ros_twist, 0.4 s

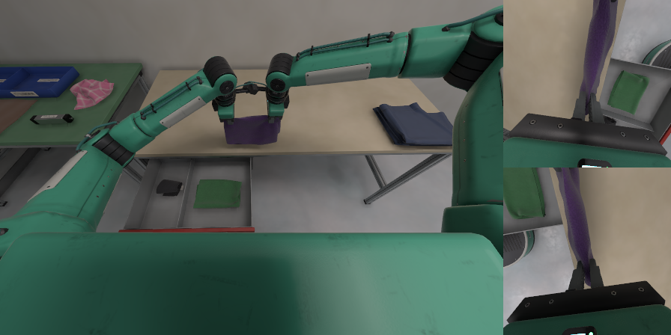R 633 -74 984, 27 2 -96, 96 3 27, 11. L 626 82 981, 28 0 -96, -96 -2 -28, 7. Base. Head 0 57. Camera 126 0 1427, 54 0 -84, 0 -100 0

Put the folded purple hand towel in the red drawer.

right_twist: {linear: {x: -0.066, y: 0.146, z: -0.012}, angular: {x: -0.01, y: 0.01, z: -0.01}}
right_gripper: {position: 0.006}
left_twist: {linear: {x: -0.063, y: 0.146, z: -0.015}, angular: {x: -0.01, y: 0.01, z: 0.00}}
left_gripper: {position: 0.005}
cmd_vel: {linear: {x: 0.000, y: 0.000}, angular: {z: 0.000}}
head: {pan: 0.00, tilt: 0.00}
